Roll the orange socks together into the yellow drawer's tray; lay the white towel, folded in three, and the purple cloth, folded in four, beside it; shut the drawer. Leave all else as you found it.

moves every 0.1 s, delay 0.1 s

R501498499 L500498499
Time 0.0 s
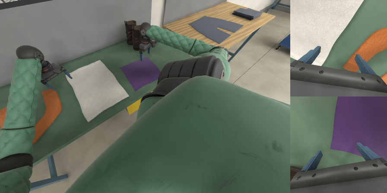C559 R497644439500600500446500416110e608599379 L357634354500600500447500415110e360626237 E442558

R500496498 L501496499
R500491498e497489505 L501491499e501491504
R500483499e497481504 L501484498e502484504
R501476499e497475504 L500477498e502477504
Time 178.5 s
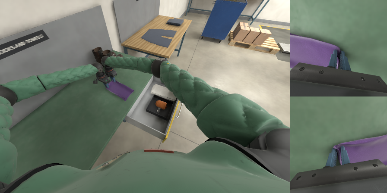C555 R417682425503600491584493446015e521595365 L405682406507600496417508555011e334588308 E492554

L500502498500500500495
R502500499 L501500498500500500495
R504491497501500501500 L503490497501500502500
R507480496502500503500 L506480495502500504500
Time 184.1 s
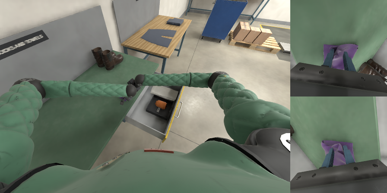C555 R459678395449581527564557449030e608609352 L446678375457581538430443543030e354596325 E492554

R517485486499500497500 L516483480499500498500e506498505
R508486490497500493500 L504480476495500495500
R490490497494499488500e470481523 L484478473491500492500
R475492503491499484500e449478532 L468477469488501489500
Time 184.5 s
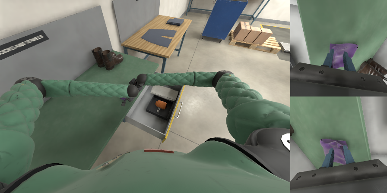C555 R463674391452584526567554448030e611606352 L450672368459584536429446544030e353595326 E492554

R467493507490499481500 L458478469487501488500
R466492507490499480500 L456478470487500488500
R467491506490499480500 L454478473489500489500
R470491506490499480500 L454479477491500490500e455474446
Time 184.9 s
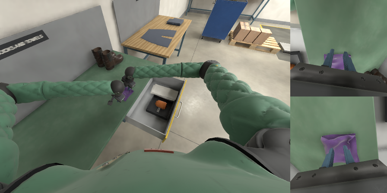C555 R453671393475596512578528444030e590596364 L436663356474594521422467553030e333587308 E492554

R470490506490499480500 L452480481492500491500
R470490507490499480500 L450481485493500492500
R478492505493499486500 L449484487494500493500
R490495501497500493500 L449484488495500493500
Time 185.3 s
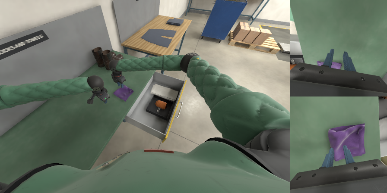C555 R440668397503600497582496443030e561590371 L416655349487599509419484556030e315576284 E492554

L449483488495500493500
R503498499500500500500 L451482488495500493500e482480448
L462486491496500494500e489484463
L481493495
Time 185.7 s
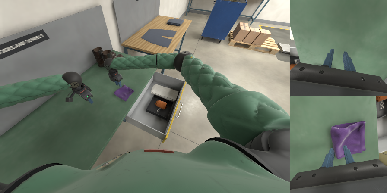C555 R438667397509599494582489443030e555589372 L395649344497600502418497557030e306568260 E492554

hold
hold
hold
R501498499
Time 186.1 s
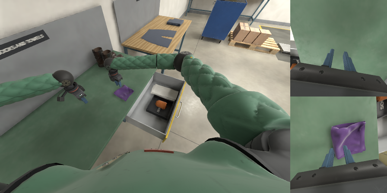C555 R438667398509599494582489443030e555589372 L390648344500600500418500557030e304566255 E492554

hold
R503497498 L503497499
hold
hold
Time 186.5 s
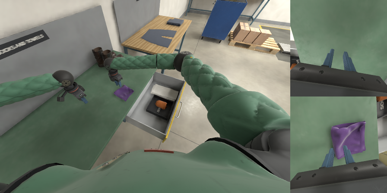C555 R438667397509599494582489443030e555589372 L390648343500600500418500557030e304566255 E492554

L501499499
hold
R500500499500500500514
R498511499
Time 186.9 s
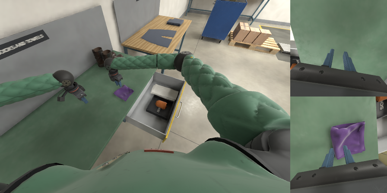C555 R438667397509599494582489443030e555589372 L390648343500600500418500557030e304566255 E492554

R496522498500501500500
R497526497e485515495
R498524498500501501500e488514495
R500520499501501501500e490512496
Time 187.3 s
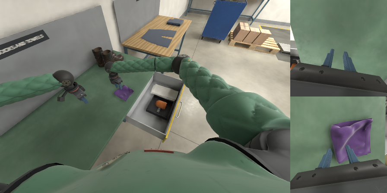C555 R437676397509599494581489443044e553593371 L390648343500600500418500557030e304566255 E492554

R502518498
R502509499
R502502499500500500500
hold
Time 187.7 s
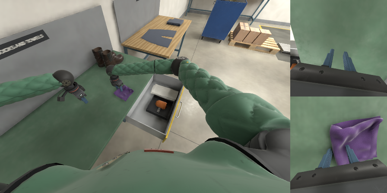C555 R437682397508600495581490442044e552596370 L390648343500600500418500557030e304566255 E492554

hold
R501501499500500500460
R502501499500500499460
R502501498499500499460
hold
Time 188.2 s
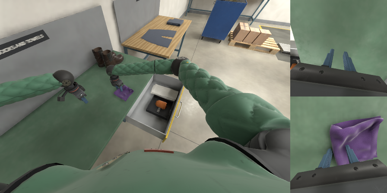C555 R437682397508600495581490442043e552596370 L390648344500600500418500557030e304566256 E492554

R502501498500500500490
R502502498500500500495
R502501498500500500494
R502501498500500500494
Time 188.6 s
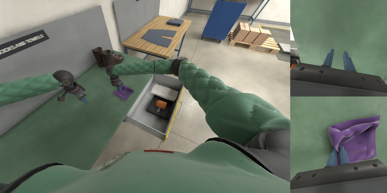C555 R437682397509599494581490442011e552596370 L390648344500600500418500557030e304566255 E492554

hold
hold
R502500498
R503488497
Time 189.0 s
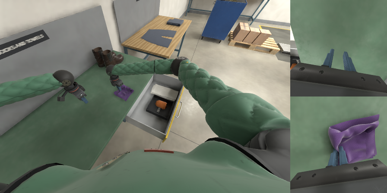C555 R437682397509599494581489442006e552596370 L390648344500600500418500557030e304566256 E492554

R504476497
R503478498
hold
hold
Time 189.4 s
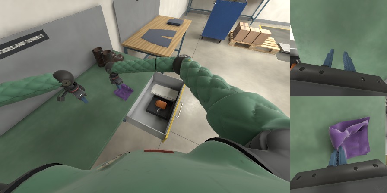C555 R438675396509599494581490442004e554593371 L390648343500600500418500557030e304566255 E492554

R501498499
R502496499
R506482496
R511467492e509485504
R517461488
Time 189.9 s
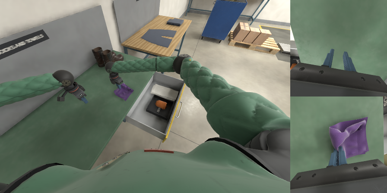C555 R439673396509599494581489442004e555592371 L390648343500600500418500557030e304566255 E492554

R522462485
R527466481
R531470477
R536476473500499501500
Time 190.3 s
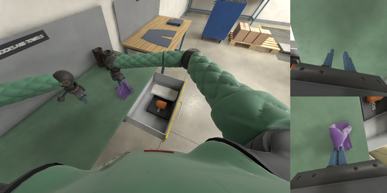C555 R446658390508600495581490442004e566584373 L390648343500600500418500557030e304566255 E492554

R539481469501498502500e539491497
R541489464502497504500
R541496462502495505500
R544503459503494506500
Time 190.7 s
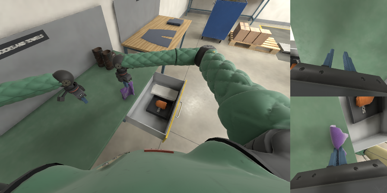C555 R461650378505600497583494444004e584580371 L390648343500600500418500557030e304566255 E492554

R542507459504494507500
R538514461504494507500
R531519466503495506500
R523528472502496506500
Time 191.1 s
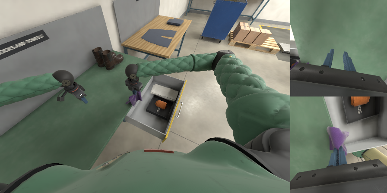C555 R478653362496600503587505451004e605584364 L390647344500600500418500557030e303566255 E492554

R516536477502497505500
R509544484502498504500e511524487
R503549489502499504500e502526489
R499553492502500504500
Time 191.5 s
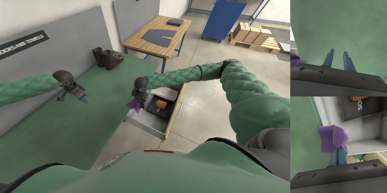C555 R484668352488599506588513455004e615593357 L389648344500600500418500557030e303566255 E492554

R498556492502500504500
R499552493502500504500
R501548493502500504500
R505539494503500504500
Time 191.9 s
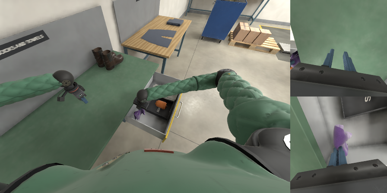C555 R483691349483598508588519456004e615606351 L390648344500600500418500557030e303566255 E492554

R509531494503500505500
R515523492503500505500
R520518489502500504500
R524515488502500504500
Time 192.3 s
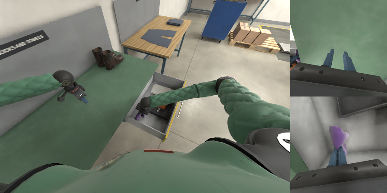C555 R487705347477597512586526457004e619613345 L390648344500600500418500557030e303566255 E492554

R525515487502500504500e523502483
R525516488502500504500
R524517488502500504500
R523517488502500504500
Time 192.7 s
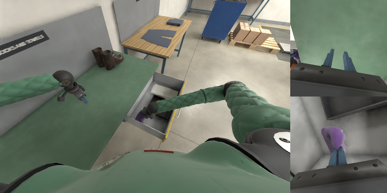C555 R496712342472595514585531458004e629615337 L389648344500600500418500557030e303566256 E492554

R523518488502500504500
R521518490502500504500
R520519490502500503500
R517519491501500503500
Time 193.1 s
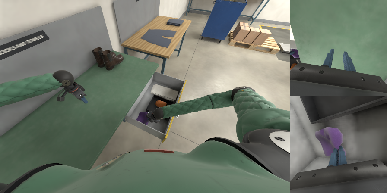C555 R505720337467593517583537459004e638617328 L389648344500600500418500557030e303566256 E492554

R515518492501500503500
R509510495
hold
R501499500
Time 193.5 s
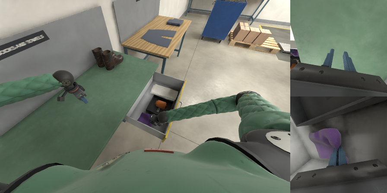C554 R510727335464591518582541459004e642619322 L389648344500600500418500557030e303566256 E492554

hold
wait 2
R500500499
hold
R500500500
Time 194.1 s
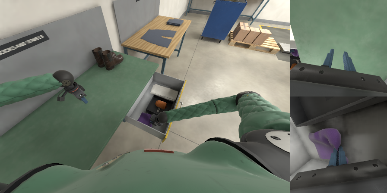C554 R510727335464591518582541459004e642619322 L389648344500600500418500557030e303566256 E492554

hold
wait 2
R501499499500500500522
hold
hold
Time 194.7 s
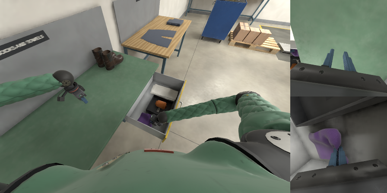C554 R510727335464591518582541459010e642619322 L389648344500600500418500557030e303566256 E492554

hold
hold
hold
R505494497500500499500
R512486493499500497500
